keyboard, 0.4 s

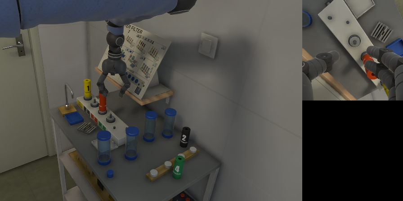R -131 601 1071, -3 100 1, -100 -3 2, 50, tips 0 -37 176, 15 36 178, -15 35 178. Base. Camera 814, 4 51 86, 100 -8 0

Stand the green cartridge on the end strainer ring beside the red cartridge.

> d64 f2 s69 l1 x1 B 0 0 0.1
